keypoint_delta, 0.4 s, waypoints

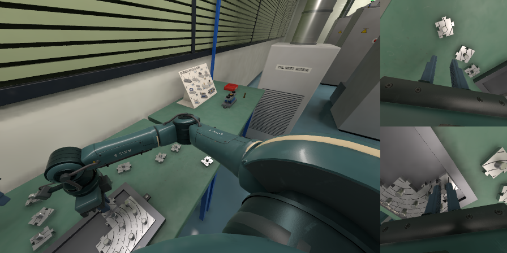R -272 443 178, 0 100 0, -52 0 85, 13. L -555 385 165, 0 100 0, 100 0 1, 28. Base. Camera 495, 0 59 81, 100 0 0

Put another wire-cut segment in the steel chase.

R500507499493501512506501490 L500500500 B500500500
